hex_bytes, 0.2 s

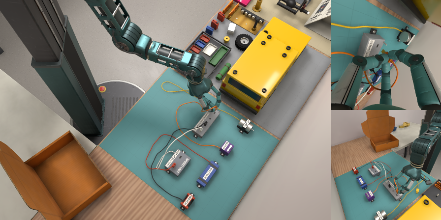R 196 1180 522, 55 72 -43, 52 -70 -49, 4, tips 0 -3 149, 12 7 152, -13 7 152. Base. Camera 2056, 0 92 39, 100 0 0

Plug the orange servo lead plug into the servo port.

8027E68498607C9769FFF800800800800800800800800800800800800
